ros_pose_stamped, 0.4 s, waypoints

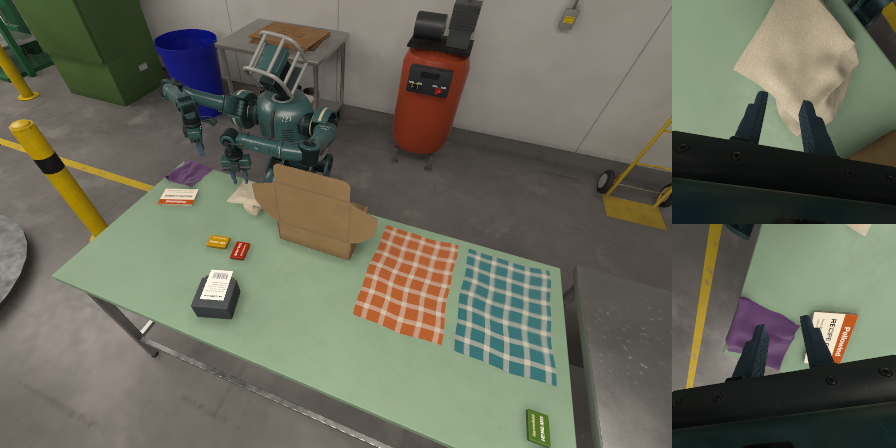R 386 -223 998, 0 1 -100, 79 61 0, 36. L 432 -14 929, 0 1 -100, -45 89 1, 36. Base. Camera 1314 737 1857, -64 -23 -74, -36 93 2
right_pose: {position: {x: 0.3862, y: -0.2232, z: 0.9982}, orientation: {x: -0.439, y: -0.898, z: -0.003, w: 0.002}}
right_gripper: {position: 0.0360}
left_pose: {position: {x: 0.4322, y: -0.0139, z: 0.9289}, orientation: {x: -0.231, y: 0.973, z: 0.003, w: 0.002}}
left_gripper: {position: 0.0361}
base: {forward: 0.0000, left: 0.0000, turn_left: 0.000}

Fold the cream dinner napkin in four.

right_pose: {position: {x: 0.4002, y: -0.2478, z: 0.9914}, orientation: {x: -0.268, y: -0.964, z: -0.003, w: 0.003}}
left_pose: {position: {x: 0.4551, y: -0.0538, z: 0.8878}, orientation: {x: -0.049, y: 0.999, z: 0.005, w: 0.005}}
base: {forward: 0.0000, left: -0.0002, turn_left: 0.000}
